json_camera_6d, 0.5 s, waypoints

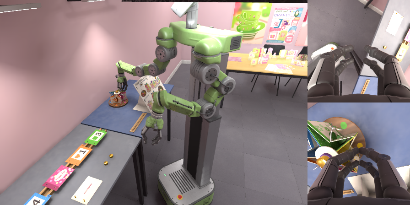R -307 -125 1827, 1 87 49, 65 -38 66, 0, tips 18 -6 146, 18 7 146, -18 7 147, -18 -7 147. L -22 207 1007, -24 90 36, -97 -22 -9, 24, tips 19 20 147, 18 -20 146, -18 -20 146, -18 20 146. Base. Camera 952, -4 -85 -53
{"right": {"position": [-0.307, -0.125, 1.827], "rotation": [-0.760, -0.315, 0.569, 0.650, -0.378, 0.659], "gripper": 0.000, "thumb": [0.018, -0.006, 0.146], "index": [0.018, 0.007, 0.146], "middle": [-0.018, 0.007, 0.147], "ring": [-0.018, -0.007, 0.147]}, "left": {"position": [-0.022, 0.207, 1.007], "rotation": [0.003, 0.376, -0.927, -0.971, -0.222, -0.093], "gripper": 0.024, "thumb": [0.019, 0.020, 0.147], "index": [0.018, -0.020, 0.146], "middle": [-0.018, -0.020, 0.146], "ring": [-0.018, 0.020, 0.146]}, "base": [0.000, 0.000, 0.000]}

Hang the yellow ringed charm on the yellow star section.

{"right": {"position": [-0.306, -0.126, 1.826], "rotation": [-0.760, -0.316, 0.569, 0.650, -0.378, 0.659], "gripper": 0.003, "thumb": [0.018, -0.010, 0.147], "index": [0.018, 0.010, 0.147], "middle": [-0.018, 0.010, 0.147], "ring": [-0.018, -0.010, 0.147]}, "left": {"position": [-0.022, 0.207, 1.007], "rotation": [0.003, 0.375, -0.927, -0.971, -0.222, -0.093], "gripper": 0.024, "thumb": [0.019, 0.020, 0.147], "index": [0.018, -0.020, 0.146], "middle": [-0.018, -0.020, 0.146], "ring": [-0.018, 0.020, 0.146]}, "base": [0.000, 0.000, 0.000]}
